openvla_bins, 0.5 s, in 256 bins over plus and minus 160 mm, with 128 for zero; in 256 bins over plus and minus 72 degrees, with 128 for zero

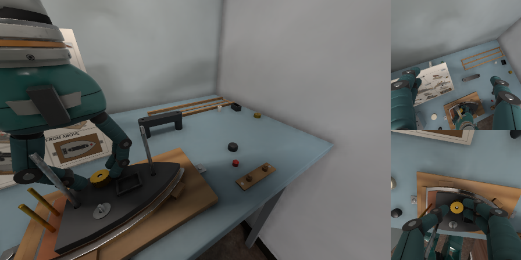R -150 64 197, 0 85 52, 74 -35 58, 26, tips 0 -22 146, 12 21 146, -12 21 147. L -241 -314 171, -1 46 89, 99 -12 8, 126, tips 0 75 145, 12 -74 147, -12 -74 147. Base. Head -8 32. Camera 227, 0 -85 -53

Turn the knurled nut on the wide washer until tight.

127 128 128 129 134 132 29 128 133 128 128 124 128 128 123 128 128 128 128 128 128 128 255 128 128 128 128 128 128 128 128 128 128 128 128 128 128
